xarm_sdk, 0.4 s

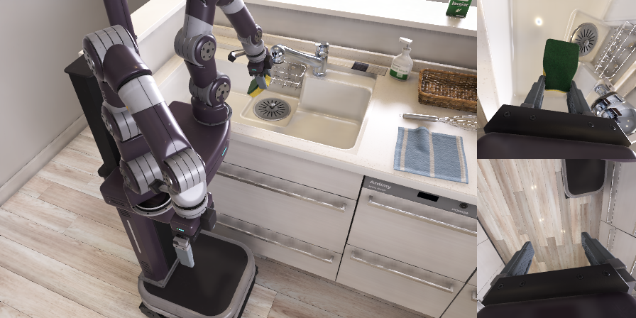R 265 -317 1051, 0 0 -100, 0 100 0, 94. L 154 436 967, 13 30 -94, -5 95 30, 43. Base. Camera 556 -720 1781, -29 65 -71, 93 38 -4
right.set_servo_cartesian([264.9, -316.5, 1050.8, 180.0, 0.0, -180.0])
right.set_gripper_position(850)
left.set_servo_cartesian([153.9, 435.6, 966.7, 162.4, 7.9, -179.3])
left.set_gripper_position(391)
base.move(0.0, 0.0, 0.0)

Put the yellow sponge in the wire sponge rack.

right.set_servo_cartesian([264.9, -316.5, 1050.8, 180.0, -0.1, -180.0])
left.set_servo_cartesian([105.6, 468.9, 967.8, 162.9, 9.5, -161.7])
left.set_gripper_position(377)
base.move(-0.2, 0.0, 0.0)
